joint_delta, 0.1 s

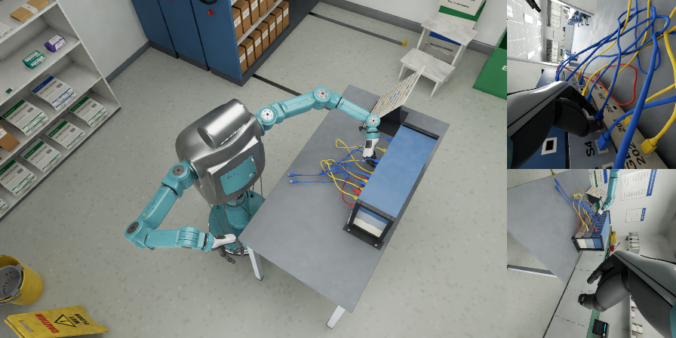R joints 100 70 -63 108 108 -64 -62, 514 -271 1190, 65 0 -76, 1 100 1, 14, tips 15 26 124, 15 68 126, 6 44 74. L joints 76 82 -85 60 149 -58 -131, 495 586 938, 55 12 -83, -29 96 -5, 2, tips 17 -35 125, 18 -59 127, 7 -45 62. Torso joints 299. Base. Camera 954 -395 2526, -45 27 -85, 62 78 -9

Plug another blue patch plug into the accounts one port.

R500497499497499500500500t500500500i500500500m500500500 L504484502476495493502498t501473489i503529486m500500500 B500500500
